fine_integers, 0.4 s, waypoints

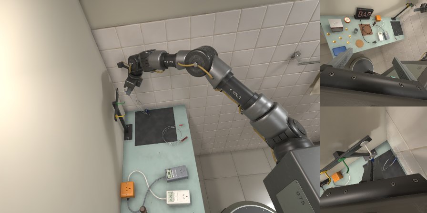R 617 -711 276, 42 -2 -91, -37 -92 -15, 5. L 315 222 482, 35 -58 -73, -54 -76 35, 110. Base. Camera 465 38 1065, 0 -62 -79, -99 13 -11
61749,-71090,27587,-29372,6244,-6546,522,31453,22154,48206,24466,-6157,7060,11000,0,0,0

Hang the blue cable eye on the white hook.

62787,-71232,26095,-28508,5786,-10527,5,31396,22099,48234,24467,-6160,7066,11000,-1,0,4
